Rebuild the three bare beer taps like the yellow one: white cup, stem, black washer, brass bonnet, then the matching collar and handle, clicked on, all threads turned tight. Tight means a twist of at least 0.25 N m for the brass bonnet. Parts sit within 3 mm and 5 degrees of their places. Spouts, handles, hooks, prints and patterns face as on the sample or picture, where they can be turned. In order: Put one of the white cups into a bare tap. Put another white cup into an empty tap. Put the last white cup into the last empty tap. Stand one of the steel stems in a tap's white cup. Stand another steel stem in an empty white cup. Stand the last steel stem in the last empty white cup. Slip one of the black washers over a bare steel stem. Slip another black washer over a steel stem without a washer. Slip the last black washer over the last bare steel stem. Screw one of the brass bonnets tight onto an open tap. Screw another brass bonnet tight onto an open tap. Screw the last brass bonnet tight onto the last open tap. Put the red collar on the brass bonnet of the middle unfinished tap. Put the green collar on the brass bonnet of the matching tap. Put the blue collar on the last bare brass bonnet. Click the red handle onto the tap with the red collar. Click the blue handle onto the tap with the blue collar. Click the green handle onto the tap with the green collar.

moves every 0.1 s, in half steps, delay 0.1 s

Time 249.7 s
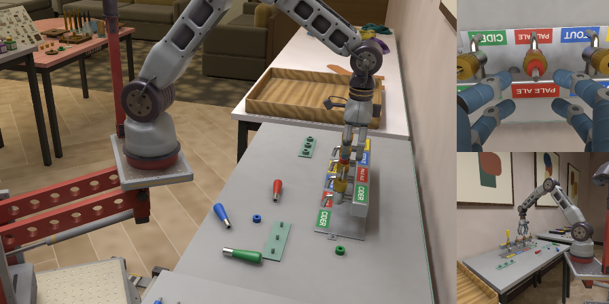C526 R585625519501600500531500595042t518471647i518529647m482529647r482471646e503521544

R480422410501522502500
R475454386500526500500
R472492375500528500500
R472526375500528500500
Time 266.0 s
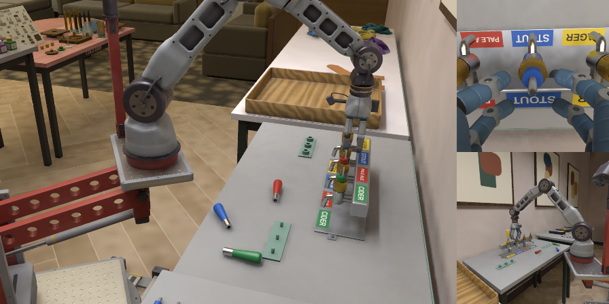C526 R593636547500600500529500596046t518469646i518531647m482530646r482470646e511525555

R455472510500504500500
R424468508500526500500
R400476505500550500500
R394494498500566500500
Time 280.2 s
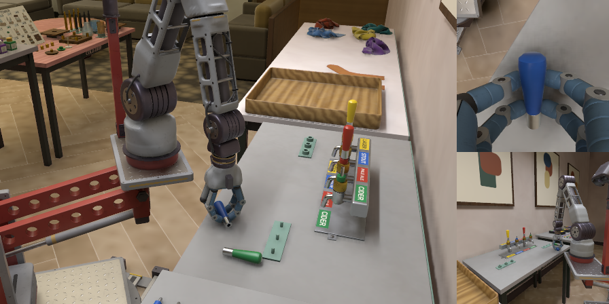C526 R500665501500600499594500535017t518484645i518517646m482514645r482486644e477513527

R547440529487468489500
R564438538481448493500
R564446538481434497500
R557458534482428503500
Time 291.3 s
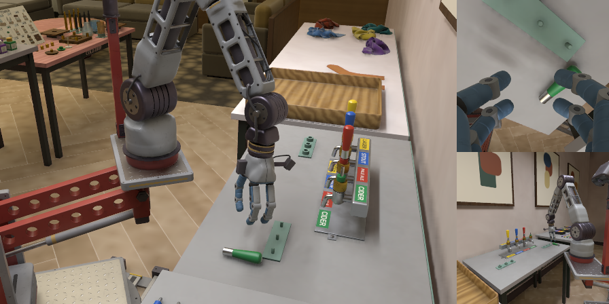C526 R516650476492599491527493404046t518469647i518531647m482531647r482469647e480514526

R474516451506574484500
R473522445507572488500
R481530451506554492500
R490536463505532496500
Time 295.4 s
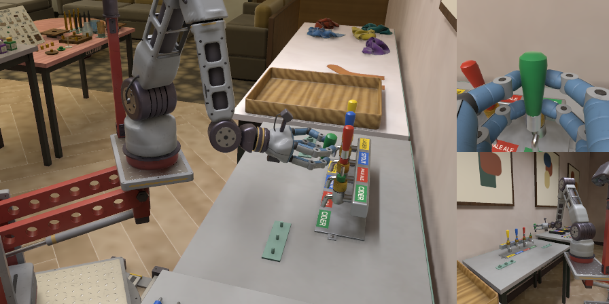C526 R565615498599510502501508400017t519485645i518517645m482514645r482486644e485520519

R542494509488502487500
R519498503
hold
R500500500
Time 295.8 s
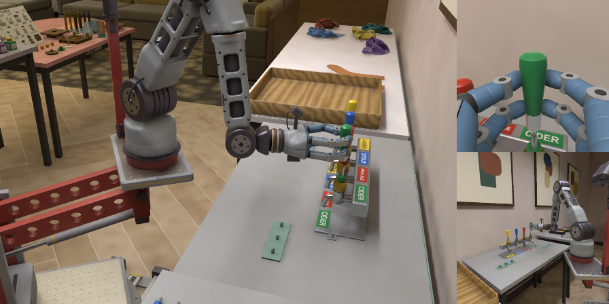C526 R573614500600501500500500400017t519485645i518517645m482514645r482486644e490522519

hold
R500506500498500499500
R502518501497500497500i501455469r501538476
R502524501497500497500
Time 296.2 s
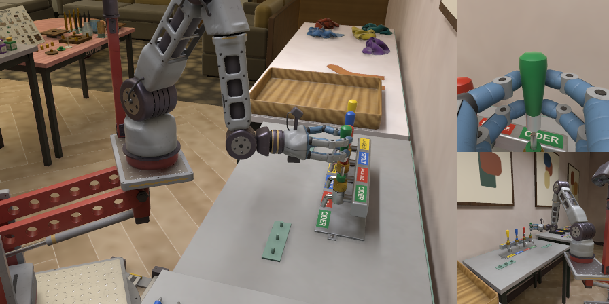C526 R573615500600500499499499400017t519485645i518517645m482514645r482486644e490523518

R502520499
R500514500
R500512500
R500508500
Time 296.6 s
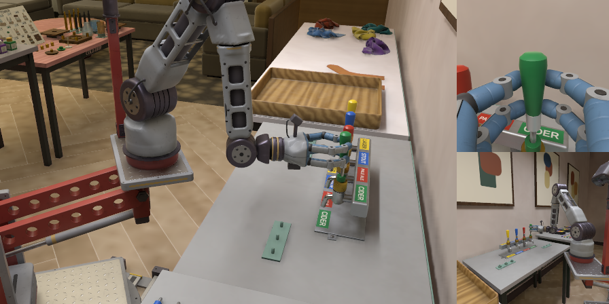C526 R573619500600499500499498400017t519485645i518517645m482514645r482486644e494527515

hold
R500502500
hold
hold
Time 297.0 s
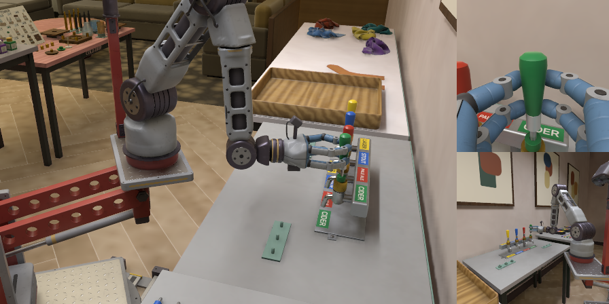C526 R573620500600499499499498400017t519485645i518517645m482514645r482486644e495528514

R500512500
R500526500
R500524500
R500516500t499531481i501455468m501461475r501538476
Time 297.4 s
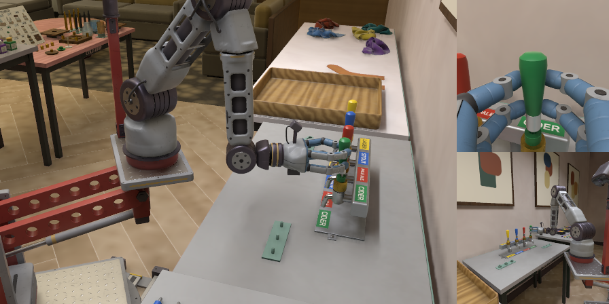C526 R573623500600499500499498400017t519485645i518517645m482514645r482486644e498531512

R500514500
R500516500
R500520500i501455468m501461475r501538477
R500522500t500531482i500456471m500460472r500540473
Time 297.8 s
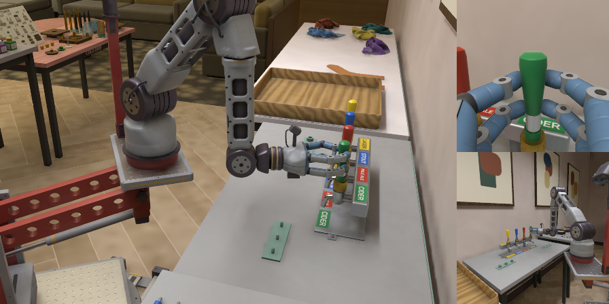C526 R573624500600498500500498400017t518485645i518517645m482514644r482486644e499532511

hold
hold
R499512502
R499504502
R500498500
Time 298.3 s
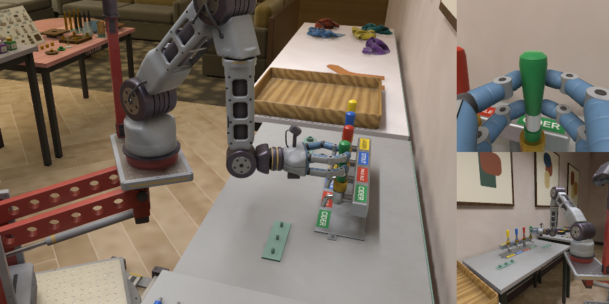C526 R573624500600499500499498400017t518485645i518517645m482514644r482486644e498532511

R500494500
hold
hold
Rt500524488i500465481m500468482r500532482
Rt500509497i500487496m500488496r500512496
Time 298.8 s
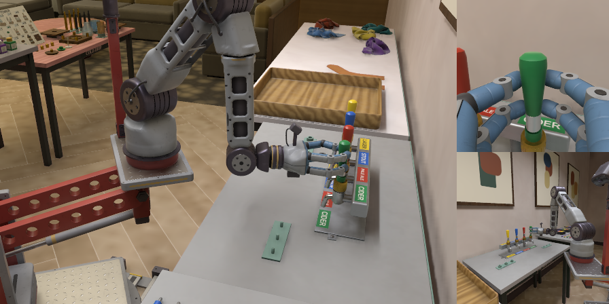C526 R573624500600500500499498400017t518484645i518517645m482514644r482486644e498531511

Rt500499500i500500501m500500501r500500501
Ri500501500
Rt500500499m500500499r500500499
Rt500500499i500500499m500500499r500500499
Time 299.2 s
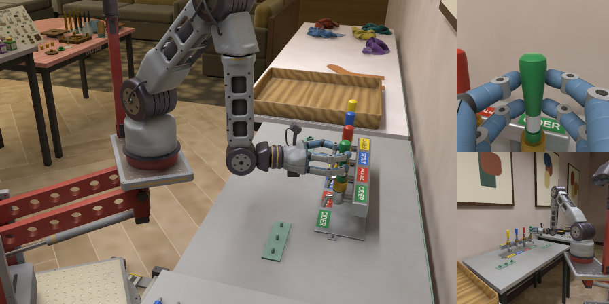C526 R573624500600499499499498400022t518482646i518520647m482516646r482484646e498531512

Rt500498500i500501499m500502499r500498499
Rt500493500i500506499m500508500r500492500
Rt500487501i500512500m500515501r500486501
Rt500486501i500513501m500515502r500485502
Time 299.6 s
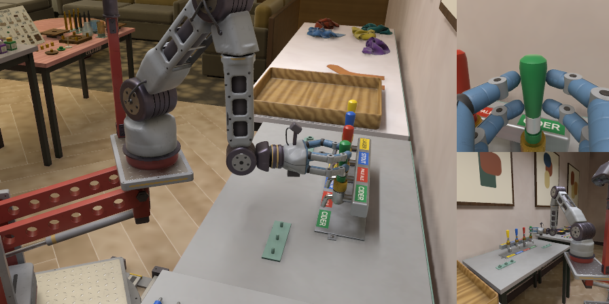C526 R573623500600499500499498400033t518475646i518525646m482523645r482477645e498531512

Rt500489501i500511501m500512501r500487501
hold
Ri500503500m500504500r500496500
hold
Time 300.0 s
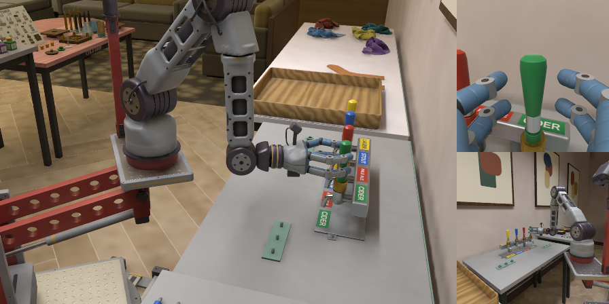C526 R573624500600499500499498400054t518465647i518535647m482534646r482465646e498531512

R496500499
R477500500
R452498501
R428492501
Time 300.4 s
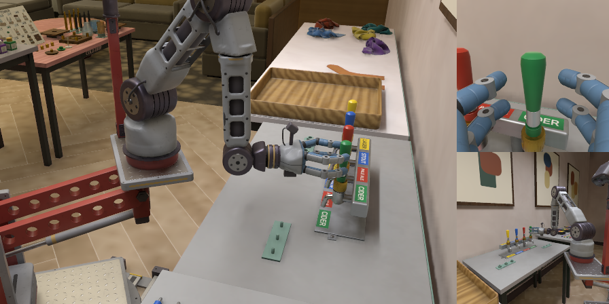C526 R570624500600499499499498400055t518465647i518535647m482535647r482465646e497531511

R415488500
R434480499
R461476500
R482484501
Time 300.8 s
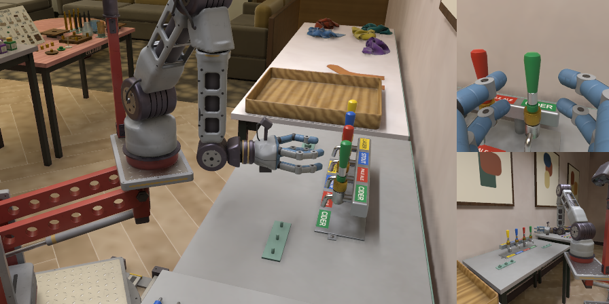C526 R555620500600499499499498400055t518465647i518535647m482535647r482465646e487527508

hold
hold
hold
hold
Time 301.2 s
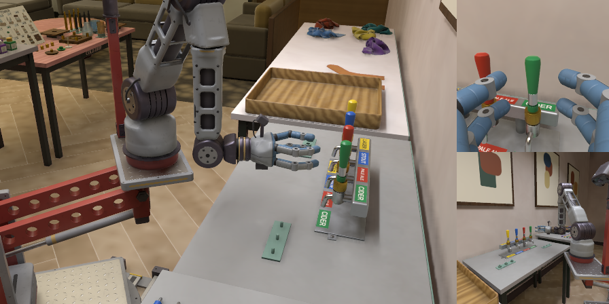C526 R553619500600499499499498400055t518465647i518535647m482535647r482465646e484525508

hold
hold
hold
hold
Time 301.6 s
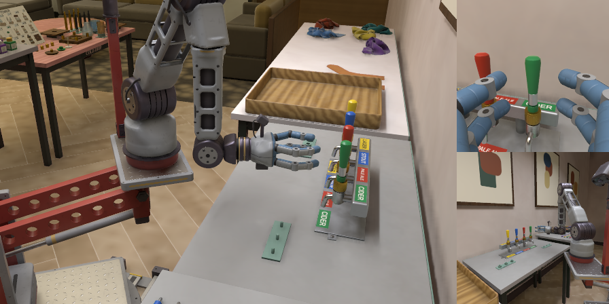C526 R553619500600499499499498400055t518465647i518535647m482535647r482465646e484525508

hold
hold
hold
hold
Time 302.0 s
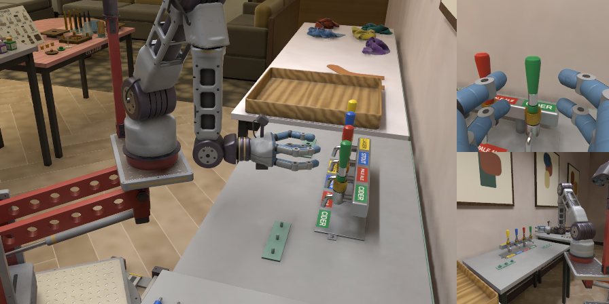C526 R553619500600499500499498400055t518465647i518535647m482535647r482465646e484525508

done
